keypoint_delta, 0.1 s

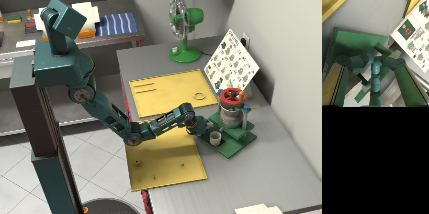R 187 1298 1393, 64 53 55, 40 -85 35, 0, tips 0 -11 148, 0 0 147, -9 5 148. Base. Camera 1356, -3 64 77, 100 4 0

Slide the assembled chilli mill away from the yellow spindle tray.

R504497504t500495502i501501501m498501501 B500500500
